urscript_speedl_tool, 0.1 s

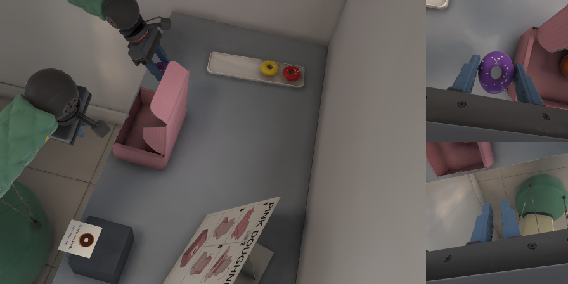R -223 833 580, 3 94 33, -25 33 -91, 14. L -66 981 897, 49 86 -11, -24 1 -97, 50. Base. Camera 1889, 7 83 55, 100 -8 0

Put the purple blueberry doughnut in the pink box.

speedl(in_tool([0.006, 0.005, 0.001, 0.00, 0.00, 0.00]), a=5) # right
rq_move(223) # right
speedl(in_tool([0.002, 0.237, 0.013, 0.00, 0.00, 0.00]), a=5) # left
rq_move(142) # left
set_base([0.000, 0.000, 0.00])
